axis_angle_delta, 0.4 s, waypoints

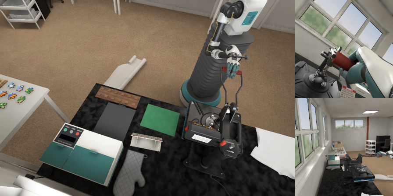R 536 -355 368, 67 -36 -64, 56 -32 76, 0, tips 17 47 121, 20 55 127, 6 46 123, -11 44 119, -27 88 110. Base. Camera 1106 -1094 1124, -54 15 -83, 20 98 4

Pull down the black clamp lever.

position: -0.3 0.2 -0.7; rotation: -0.96 -0.26 -0.08 0.6; thumb: 0.3 2.2 -1.2; index: -0.1 -2.4 -1.1; middle: -0.1 -0.4 -0.2; ring: 0.0 0.0 0.0; little: 0.0 0.1 0.0
base: 0.0 0.0 0.0
